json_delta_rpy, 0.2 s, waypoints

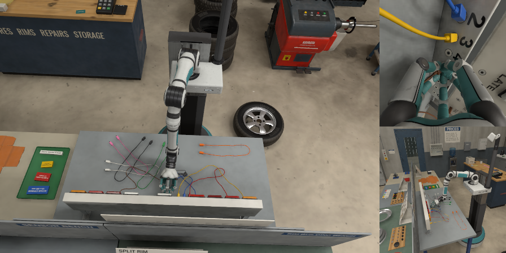R 715 -89 902, 86 -7 -50, 35 -62 70, 4, tips 0 -15 145, 7 -6 141, 4 3 140, -4 9 142, -14 4 144. Base. Camera 1206 5 2393, -55 1 -84, -3 100 4

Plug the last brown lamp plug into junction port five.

{"arm": {"position": {"x": 1.6, "y": 0.4, "z": 0.0}, "rotation": {"roll": 0.0, "pitch": 0.0, "yaw": 0.1}, "grip": 0.08, "thumb": {"thumb_x": 0.0, "thumb_y": 24.8, "thumb_z": -17.0}, "index": {"index_x": -22.0, "index_y": 12.1, "index_z": -20.0}, "middle": {"middle_x": -13.8, "middle_y": -17.7, "middle_z": -17.8}, "ring": {"ring_x": 13.9, "ring_y": -22.0, "ring_z": -20.0}, "little": {"little_x": 32.8, "little_y": -0.2, "little_z": -24.9}}}
